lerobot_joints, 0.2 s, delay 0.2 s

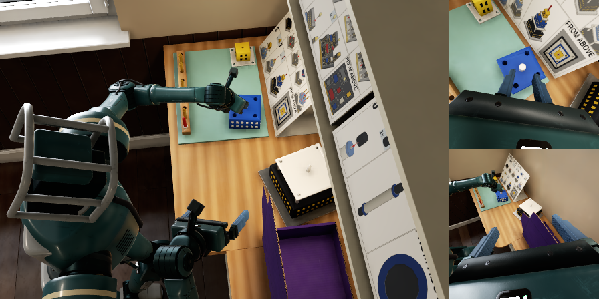R joints 84 38 -31 128 -90 89 9, 364 -61 516, 46 69 -56, 89 -32 33, 110. L joints 6 54 -2 107 -155 85 59, 462 507 140, 41 43 -81, 72 -70 -1, 36. Torso joints 410. Base. Camera 357 -547 1623, 2 51 -86, 100 -7 -1
{"right_j1.pos": 83.8, "right_j2.pos": 37.6, "right_j3.pos": -31.0, "right_j4.pos": 128.2, "right_j5.pos": -89.8, "right_j6.pos": 89.0, "right_j7.pos": 8.5, "right_grip.pos": 100, "left_j1.pos": 6.1, "left_j2.pos": 54.5, "left_j3.pos": -2.5, "left_j4.pos": 106.9, "left_j5.pos": -154.8, "left_j6.pos": 85.4, "left_j7.pos": 58.8, "left_grip.pos": 33, "t1.pos": 409.6, "forward.pos": 0.0, "left.pos": 0.0, "turn_left.pos": 0.0}

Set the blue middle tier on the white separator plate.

{"right_j1.pos": 83.7, "right_j2.pos": 37.6, "right_j3.pos": -31.0, "right_j4.pos": 128.2, "right_j5.pos": -89.8, "right_j6.pos": 89.0, "right_j7.pos": 8.5, "right_grip.pos": 100, "left_j1.pos": 6.7, "left_j2.pos": 53.3, "left_j3.pos": -4.0, "left_j4.pos": 101.6, "left_j5.pos": -156.1, "left_j6.pos": 80.5, "left_j7.pos": 57.3, "left_grip.pos": 33, "t1.pos": 409.6, "forward.pos": -0.1, "left.pos": 0.2, "turn_left.pos": 0.0}
